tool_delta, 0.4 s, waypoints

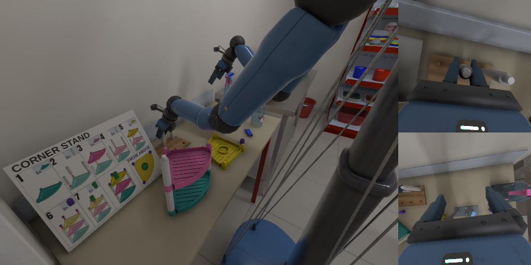R 92 335 1084, -43 86 26, 51 0 86, 94. L -196 535 813, -42 87 27, 54 0 84, 27. Base. Camera 1460, 0 54 84, 100 0 0

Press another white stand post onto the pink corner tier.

R499500500 L505500492500500499473 B500500500
